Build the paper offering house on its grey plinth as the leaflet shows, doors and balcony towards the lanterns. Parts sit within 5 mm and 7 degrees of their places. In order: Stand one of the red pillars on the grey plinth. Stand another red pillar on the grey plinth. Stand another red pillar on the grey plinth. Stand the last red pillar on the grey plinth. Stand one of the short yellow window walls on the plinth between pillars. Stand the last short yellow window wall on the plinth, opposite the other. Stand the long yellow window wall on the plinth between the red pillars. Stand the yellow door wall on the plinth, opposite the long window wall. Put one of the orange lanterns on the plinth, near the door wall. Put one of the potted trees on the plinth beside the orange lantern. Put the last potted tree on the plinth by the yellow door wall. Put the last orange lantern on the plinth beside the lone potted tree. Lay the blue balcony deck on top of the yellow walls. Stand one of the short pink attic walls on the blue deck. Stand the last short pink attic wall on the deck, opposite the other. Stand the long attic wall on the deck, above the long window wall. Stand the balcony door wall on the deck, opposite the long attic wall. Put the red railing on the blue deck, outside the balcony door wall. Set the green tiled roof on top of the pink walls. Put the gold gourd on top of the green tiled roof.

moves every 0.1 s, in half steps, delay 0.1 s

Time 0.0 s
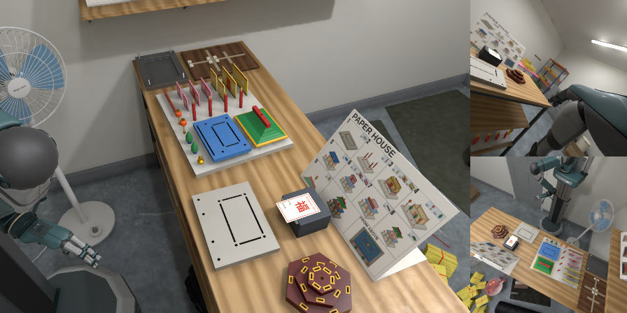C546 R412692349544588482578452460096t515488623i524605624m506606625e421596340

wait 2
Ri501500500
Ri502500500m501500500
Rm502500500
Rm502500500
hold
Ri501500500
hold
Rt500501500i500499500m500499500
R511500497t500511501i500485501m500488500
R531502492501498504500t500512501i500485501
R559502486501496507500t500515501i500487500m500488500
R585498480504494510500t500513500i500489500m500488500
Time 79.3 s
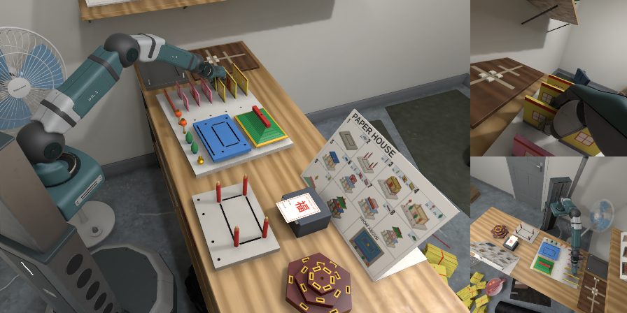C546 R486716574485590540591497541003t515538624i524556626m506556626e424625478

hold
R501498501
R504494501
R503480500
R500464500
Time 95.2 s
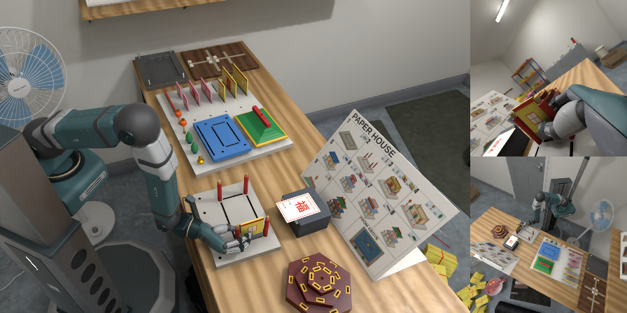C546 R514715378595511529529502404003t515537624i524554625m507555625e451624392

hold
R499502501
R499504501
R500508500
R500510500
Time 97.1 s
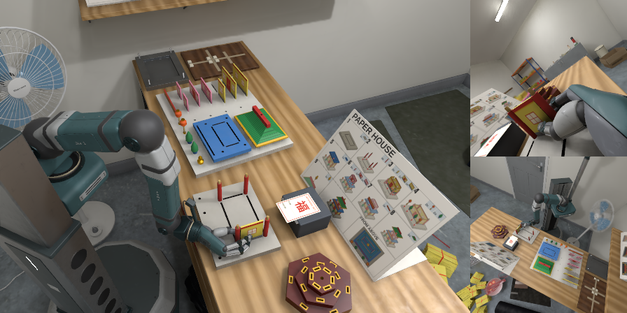C546 R514719378595511529529502404003t516536624i524554625m507555625e453628392

Rt500496500i500505500m500505500
Rt499494500i500508500m500508500
Rt499497500i500506500m500506500
hold
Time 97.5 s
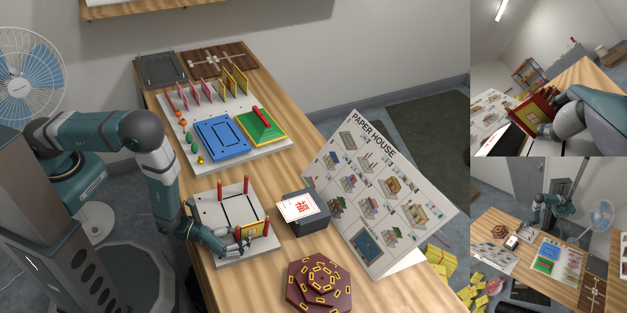C546 R514719378595511529529502404014t515532624i524560626m507561625e453628392

hold
R500488500
R500470500
R500446500
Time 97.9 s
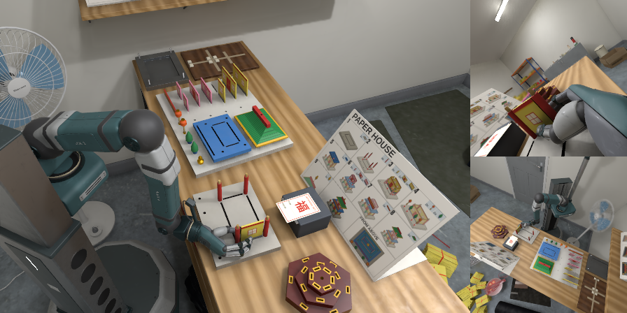C546 R514718378595511529529502404016t515532624i524562626m507563625e452625392

R500424500
R507416501499498504500
R524422504493496513500
R541438507486494520500
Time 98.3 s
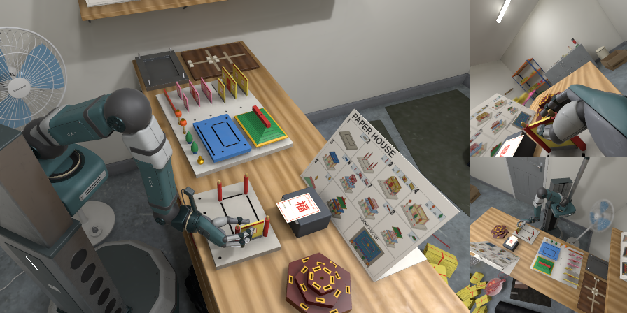C546 R515702379595513529530501404016t515532624i524562626m507563625e443608396

R551460509480492525500
R557478509477490528500
R559486509479488530500
R559490509479488530500
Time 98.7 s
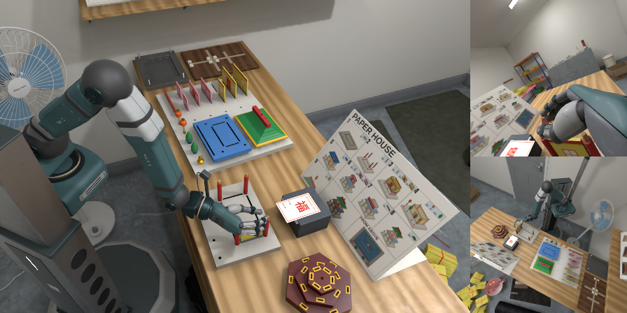C546 R526696380588535532536494407016t515532624i524562626m507563625e437599400

R558492510477486528500
R559494509479486527500
R559496509479484527500
R559496509480484528500
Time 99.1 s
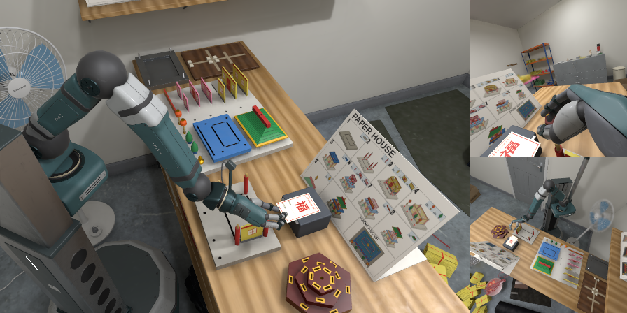C546 R538695382575557534548488413016t515532624i524562626m507563625e436598402

R559496509480482528500
R559496509480482525500
R558496507480480525500
R557496509480480525500
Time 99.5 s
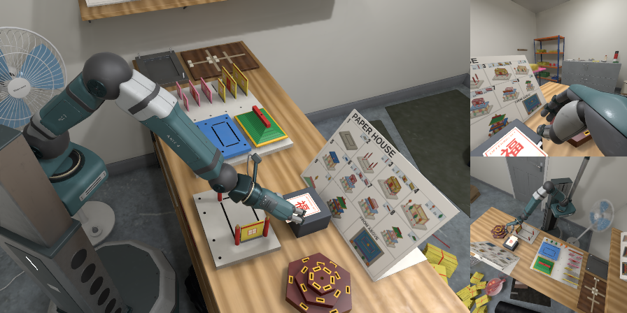C546 R551695384557575532561487422016t515532624i524562626m507563625e440602404

R558496510482480524500
R559498509482478524500
R559498509482478524500
R559498509483478523500
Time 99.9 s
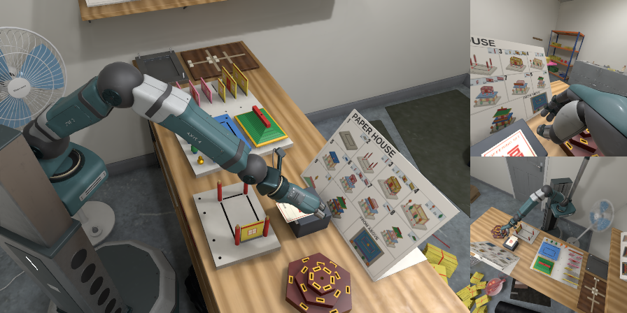C546 R563695386536589528575490435016t515532624i524562626m507563625e446610404

R558498510484478521500
R551498509486480520500
R538498507489484514500
R521498504493490507500
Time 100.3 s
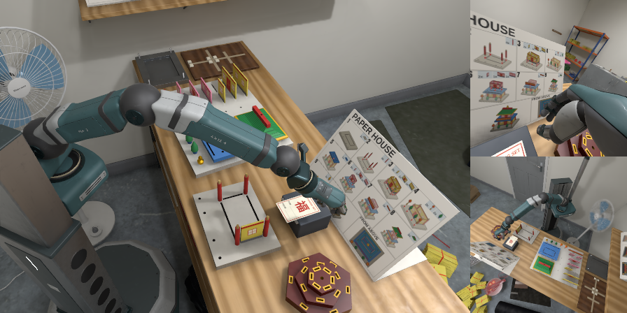C546 R573695388517596523586497448016t515532624i524562626m507563625e455624404

hold
R503498500
hold
hold
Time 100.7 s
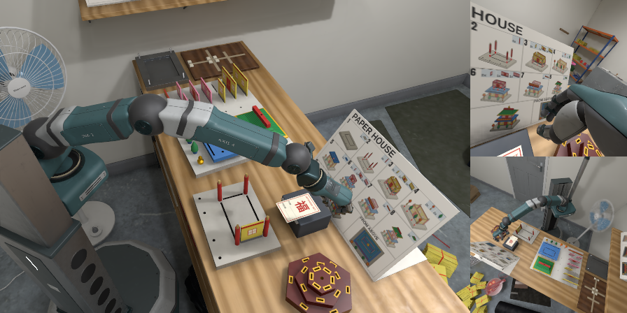C546 R575695388515597521587497451016t515532624i524562626m507563625e456627404

B498500504
B493500515
B485500531
R499498501 B478499546
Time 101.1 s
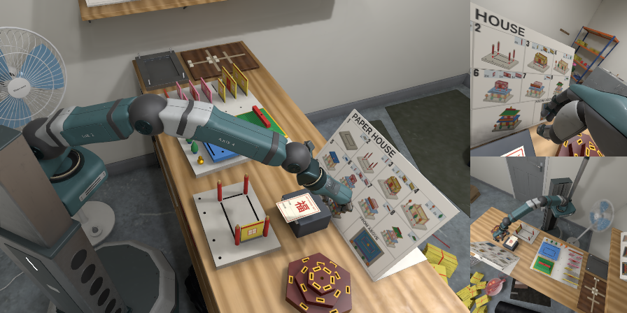C546 R575695392514597522589497454016t515532624i524562626m507563625e454627405

R499498501 B472499558
B467498566
R500500500500500500500 B465498571
B465498571
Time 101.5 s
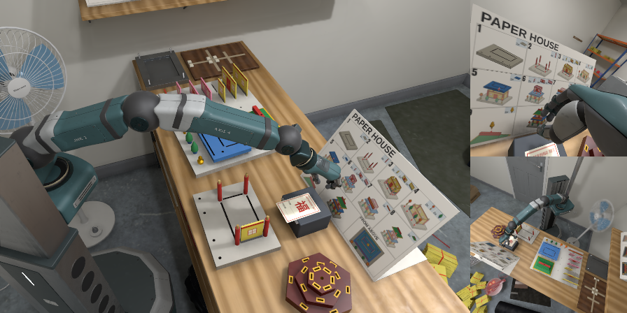C546 R570695417510597524595497470016t515532624i524562626m507563625e449626408

B467498566
B471498560
B477499548
B483499532
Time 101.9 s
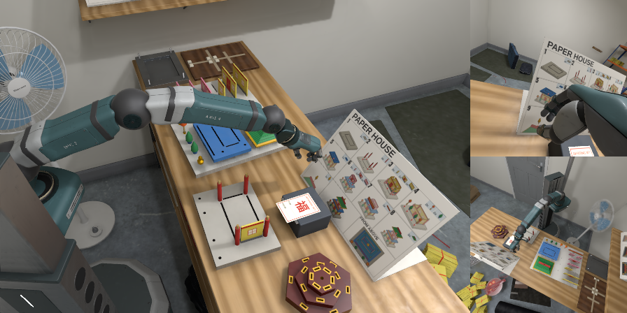C546 R559695442506596526599497489016t515532624i524562626m507563625e443626410

R500500500 B491500517
R501500499 B499500509
B508500515
B515500530
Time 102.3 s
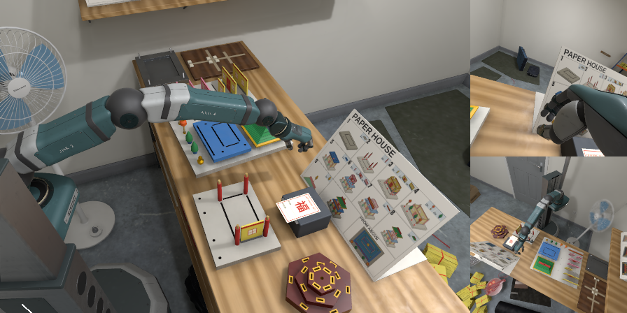C546 R556695448504596526600497494016t515532624i524562626m507563625e441626412

R499500504 B522501545
R497500503 B527501557
B531502565
R499500501 B534502571
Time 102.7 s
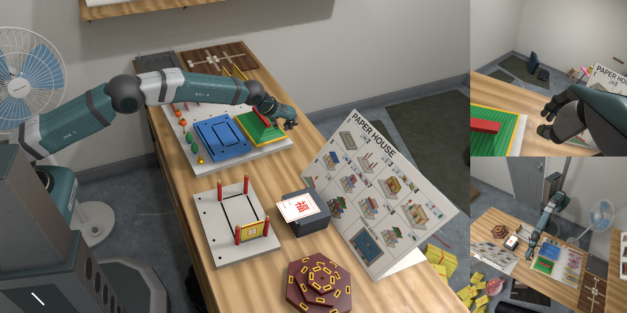C546 R543695485501596526600497508016t515532624i524562626m507563625e433626435

B535502573
B534502571
B531502567
B527501557
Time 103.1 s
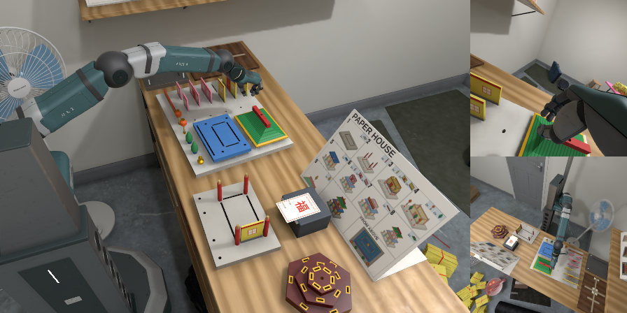C546 R513695535495597526596497529016t515532624i524562626m507563625e417626462

B522501545
R501498499 B515501532
R501498499 B508500517
R503500494
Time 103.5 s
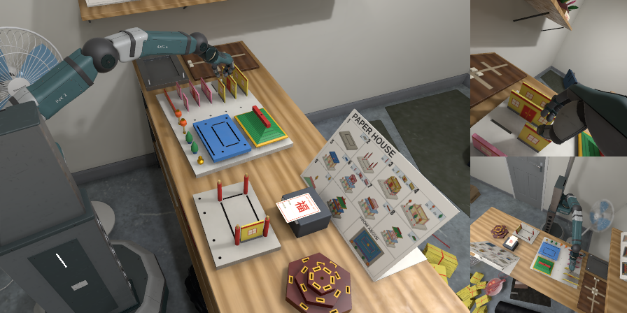C546 R492695561492597525591497541016t515532624i524562626m507563625e408626474

hold
R500500500
hold
hold
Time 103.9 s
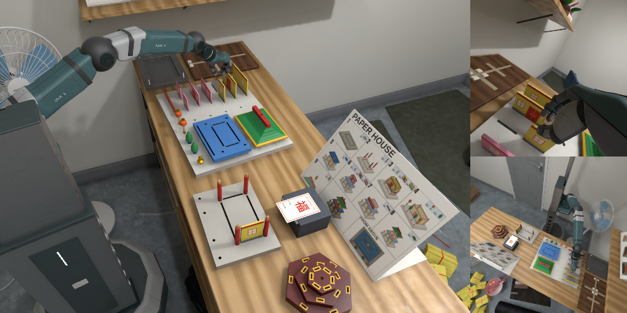C546 R492695560492597525591497541016t515532624i524562626m507563625e408626474

R500502500
R503514497
R506532497500502500500
R503554497
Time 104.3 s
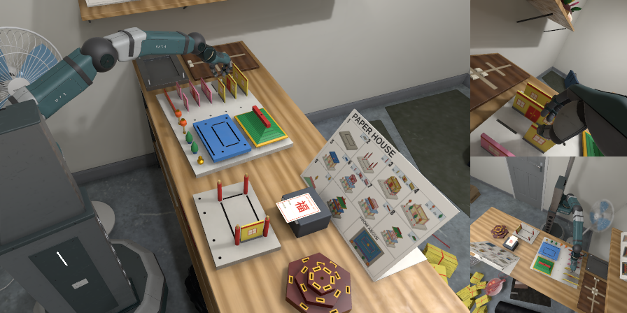C546 R493699560492597525591497540016t515532624i524562626m507563625e409628474

R500566497
R499566499500500500500
R499558499
R499546499
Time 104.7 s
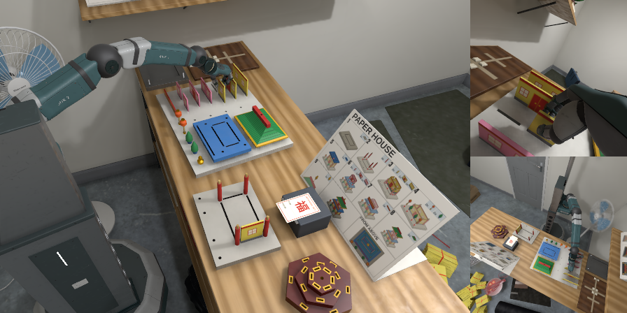C546 R493712559492597525592498540016t515532624i524562626m507563625e410634475

R500530500
R500516500
R500504500
hold
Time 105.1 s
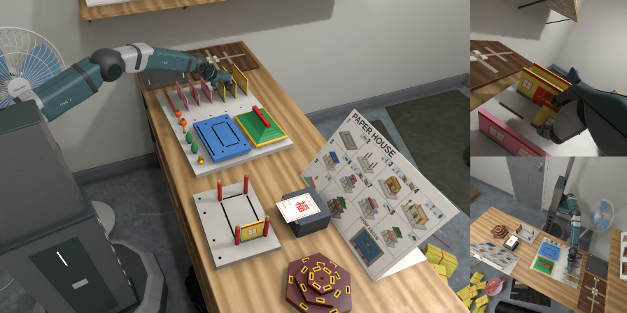C546 R493716559492596525592497540016t515532624i524562626m507563625e411636476

Rt500505500i500494500m500495500
hold
Rt500505500i500494500m500495500
Rt500504500i500494500m500494500
Rt500504500i500494500m500495500
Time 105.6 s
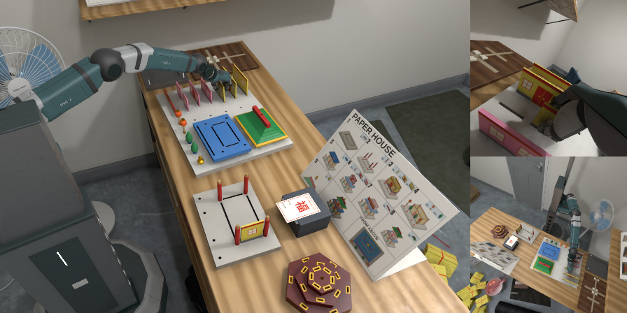C546 R493716559492596525592497540005t515537624i524556626m507557625e411636476

Rt500504500i500498499m500494500
Rt500502499i499497498m499499499
hold
hold
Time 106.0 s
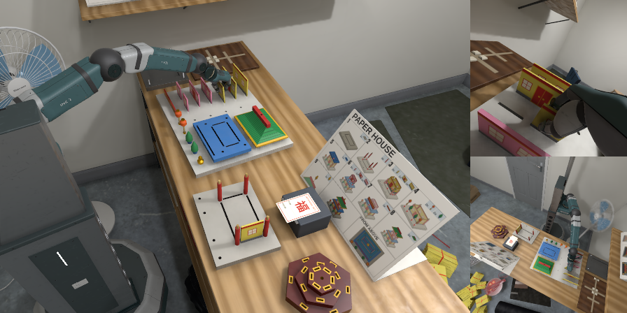C546 R493716559492596525592497540002t515537625i524554626m507555626e411636476

Rm500499499
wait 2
R500498500
R503494500
R503482500
R501468499
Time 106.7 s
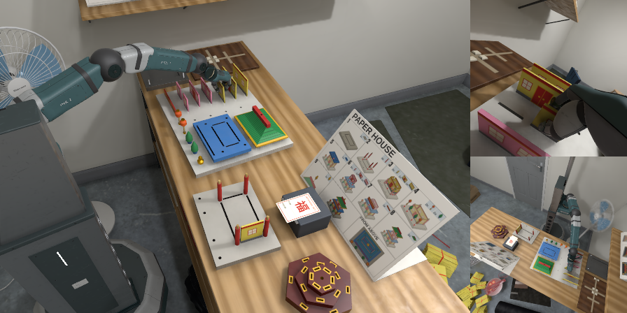C546 R493716560492597525592497540003t515537624i524554626m506555625e411636476

R499454490494494497500
R500448477489486494500
R500454466483482491500
R500468460482478490500
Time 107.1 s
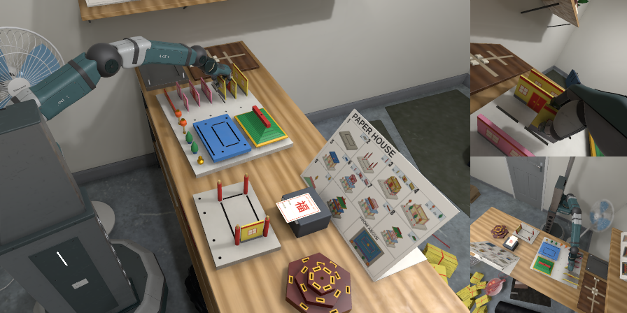C546 R493706556494598519589497546003t515537624i524554625m506555625e410628473

R500490469483482491500
R499506479489488494500
R500510489494494497500
hold
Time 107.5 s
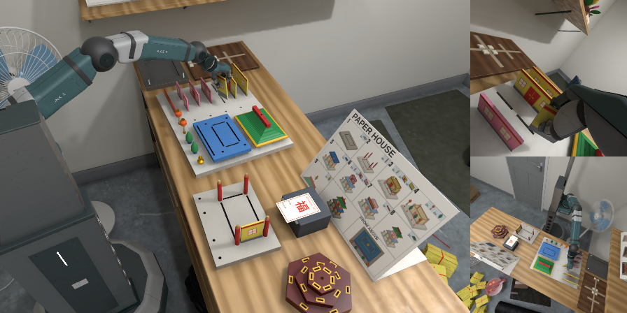C546 R493705550497600509583497556003t515537624i524554625m506555625e409625471

hold
hold
R503504503496498501500
R504512504493494501500
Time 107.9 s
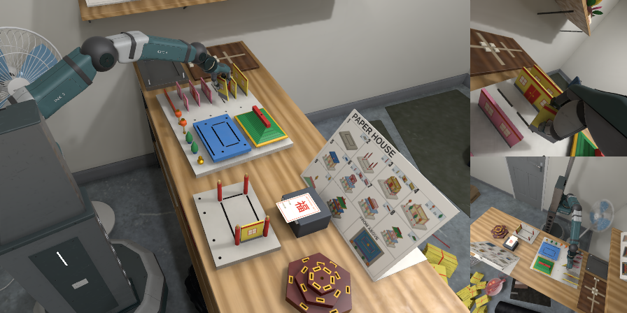C546 R494705550497600507582498557003t515537624i524554625m506555625e410626472

R503524506493494501500
R501532504496496501500
R501530501497498500500
R501522501499498499500
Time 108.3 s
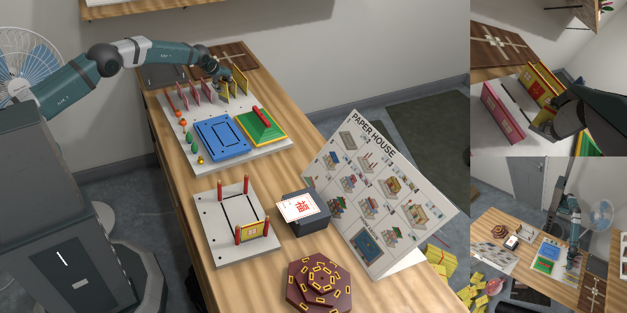C546 R494711550496600503580501560003t515537624i524554625m506555625e411632473

R501512501497494497500
R500504500494488494500
R499502501492482491500
R500502503490478487500
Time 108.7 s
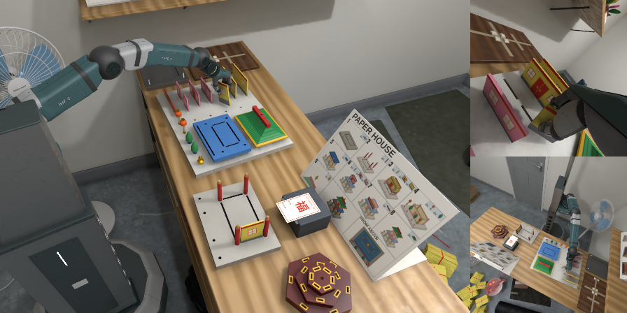C546 R494712550500600499575501566002t515537624i524553625m506555625e411633474

R500502503489476486500
R499502504489474486500
R499502504489474486500
R500502503490476484500
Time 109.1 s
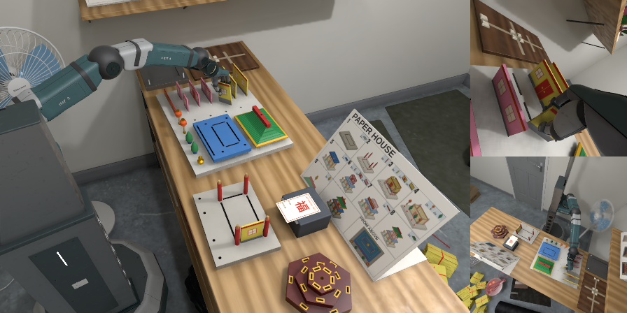C546 R495713551512599492561500579002t515537624i524553625m506555625e411633474

R499502501492476483500
R497502503492476483500
R497502503492476483500
R499502501492478480500
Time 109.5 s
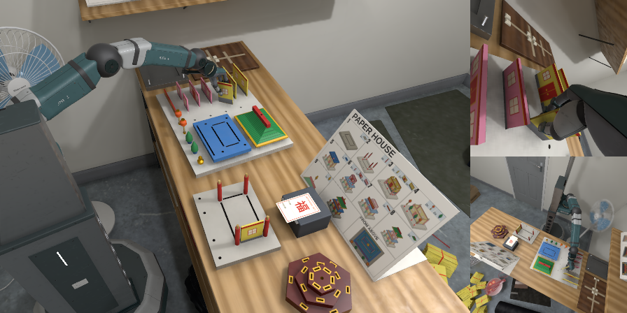C546 R495713551526596488546498589002t515537624i524553625m506555625e410631475

R500502500492478480500
R499502501493478479500
R499504501494480477500
R499504501494480477500
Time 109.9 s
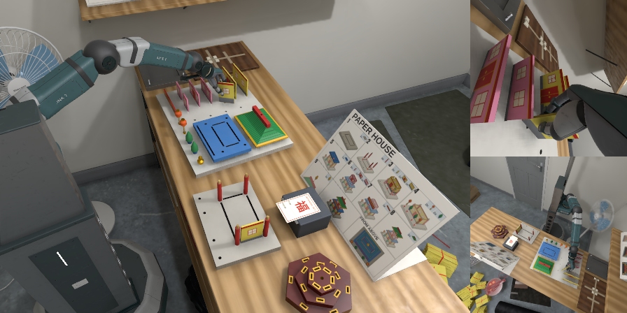C546 R496713551543590489531497595002t514537624i524553625m506555625e408628474

R499504501494480477500
R497506503496482476500
R497506500497484475500
R497506500497484475500
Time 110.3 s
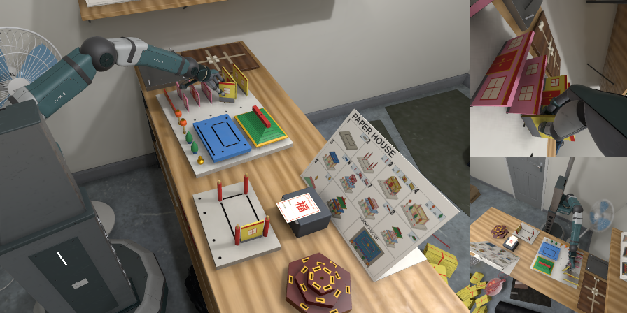C546 R496714552559580493517496598002t514537624i524553625m506555625e407626474

R499504501499488479500
R500504500499492484500
R500504500500496492500
R500502500500498497500
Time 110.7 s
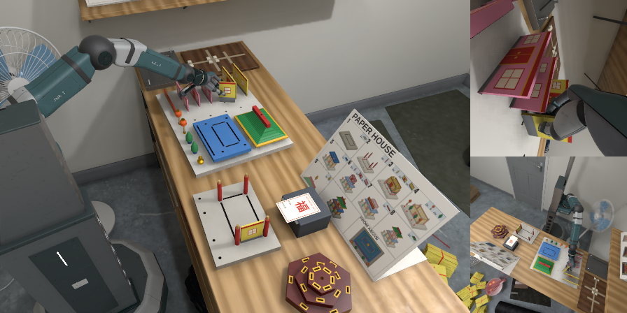C546 R496714552569573497510495599002t514537624i524553625m506555625e407625474

R500492500
R500482500
R500476500
R500476500
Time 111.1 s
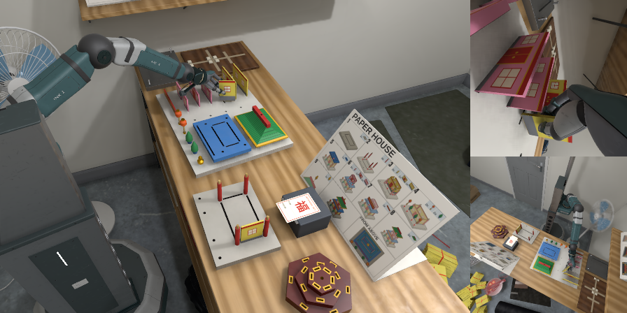C546 R496711552569572497509495599002t514537624i524553625m506555625e406624474

R500484500
hold
hold
hold
R497482503
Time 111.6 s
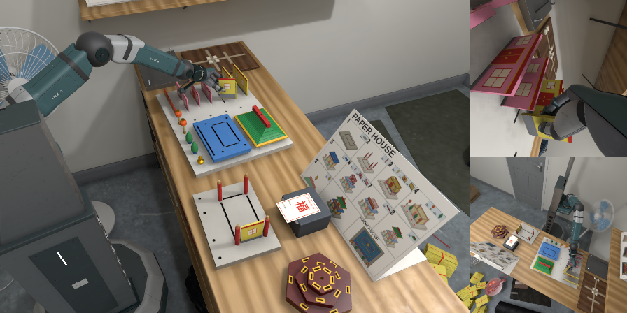C546 R496709552569572497509495599002t514537624i524553625m506555625e406622474

R490462507500498500500
R472446520500496500500
R452438534500492500500
R433446547500488500500
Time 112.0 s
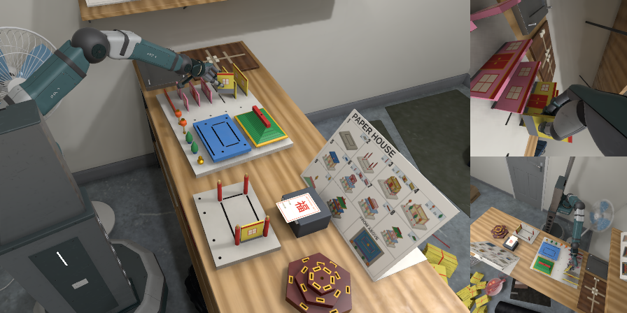C546 R492701555569572499507495600002t514537624i524553625m506555625e401616473

R422460555500486500500
R418472559501486501500
R416480561501486501500
R415484562501486501500
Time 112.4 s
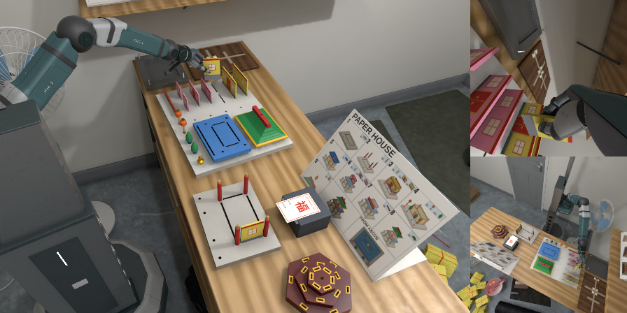C546 R476693567569572506497494600002t514537624i524553625m506555625e394610476

R412488562501486501500
R412490562501484501500
R412492562501484501500
R415492562501486501500
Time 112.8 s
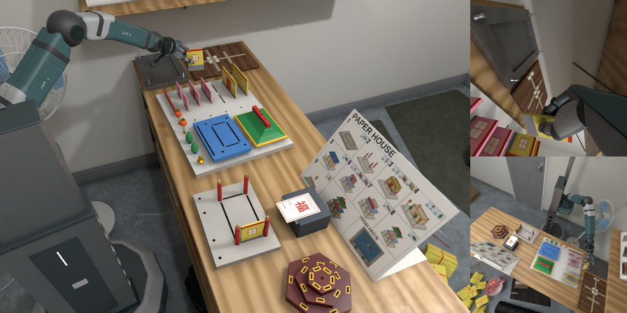C546 R457690581567573514486494599002t514537624i524553625m506555625e386609480

R419492558501486501500
R436492547500488500500
R453494532500492500500
R475498517
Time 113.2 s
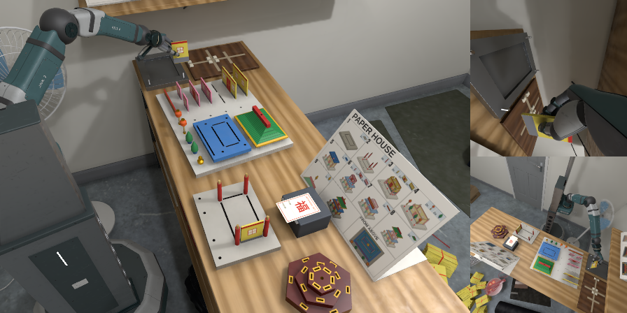C546 R443689592565573520477493597002t514537624i524553625m506555625e381610483

hold
hold
hold
R499500501500500500500 B499500500
B495500499
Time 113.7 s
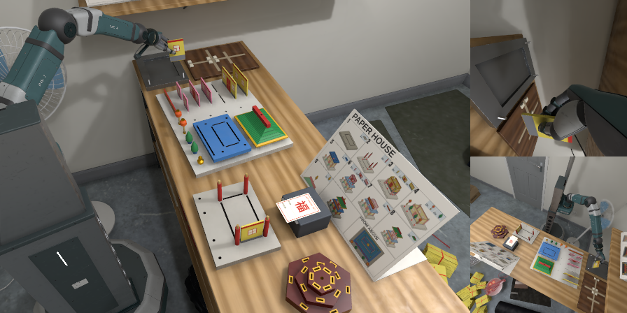C546 R440689593565573521476493597002t514537624i524553625m506555625e381610483

B488500497
B482500495
B476500493
B470500491
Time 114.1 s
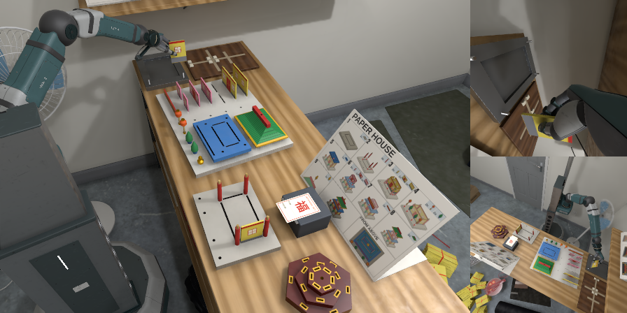C546 R444689588565573521477493597002t514537624i524553625m506555625e385610477

B464500490
B459501489
B454501488
B449501488
